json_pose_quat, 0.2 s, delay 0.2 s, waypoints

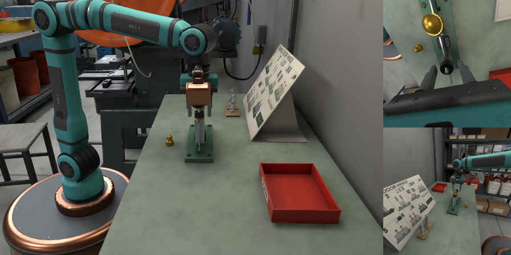R 594 -228 138, 0 0 -100, 100 -2 0, 50. Camera 609 -1116 498, -4 91 -42, 100 4 -2
{"arm": {"position": [0.594, -0.228, 0.138], "rotation": [0.001, -0.714, -0.700, -0.001], "gripper": 0.050}}

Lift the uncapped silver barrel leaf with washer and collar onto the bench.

{"arm": {"position": [0.594, -0.228, 0.110], "rotation": [-0.001, -0.711, -0.703, 0.000]}}
